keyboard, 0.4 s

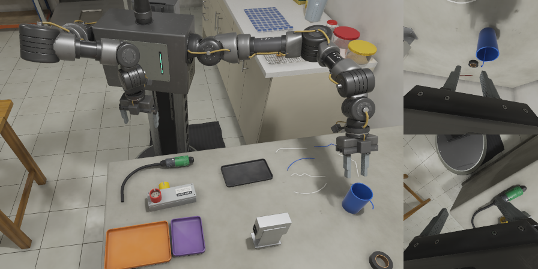R -228 768 786, 0 100 0, 99 0 -17, 110. L 497 745 535, 9 82 -57, 99 -2 13, 45. Base. Camera 929, 0 73 68, 100 -1 0

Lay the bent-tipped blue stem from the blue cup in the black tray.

L> d41 f7 s10 k4 q1 x5
